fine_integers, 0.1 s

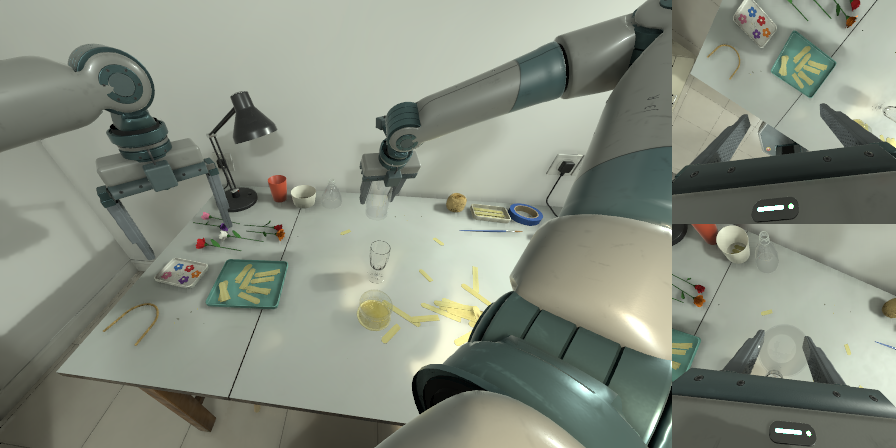R 520 -514 219, 37 -21 -90, -50 -87 0, 70. L 570 -57 299, 0 0 -100, 0 -100 0, 128. Camera 122 -55 622, 60 -47 -64, -62 -79 0
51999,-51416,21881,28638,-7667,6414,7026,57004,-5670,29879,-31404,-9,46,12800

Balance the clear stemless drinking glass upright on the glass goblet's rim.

46925,-47831,21229,28668,-7693,6301,6045,57007,-5666,29880,-31412,-12,8,12800
